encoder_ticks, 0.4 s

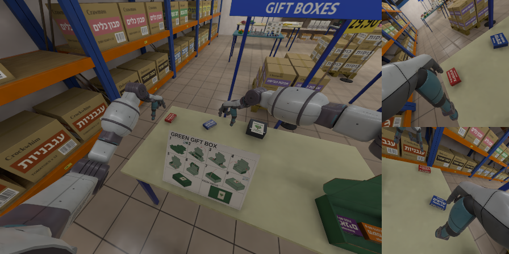R joints 97 40 -96 81 90 -39 0, 828 -130 938, -6 7 -100, 76 64 0, 59, tips 21 4 153, 21 112 155, 8 54 93. L joints 53 29 -14 82 38 -76 -6, 843 335 933, -1 -1 -100, -96 27 0, 85, tips 21 14 152, 22 -129 153, 9 -54 93. Torso joints 522. Base. Head 8 45. Camera 165 12 1499, 70 10 -71, 14 -99 0
3147,2508,960,2968,3066,1599,2051,59,21,4,153,21,112,155,8,54,93,2655,2374,1889,2982,2486,1183,1978,85,21,14,152,22,-129,153,9,-54,93,522,0,0,2048,2139,2560

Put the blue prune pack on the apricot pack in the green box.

3138,2371,965,2813,3068,1598,1983,59,22,4,153,21,112,155,8,55,92,2757,2303,1847,2791,2464,1258,1921,85,22,14,152,22,-129,153,9,-55,92,522,0,0,2048,2139,2560
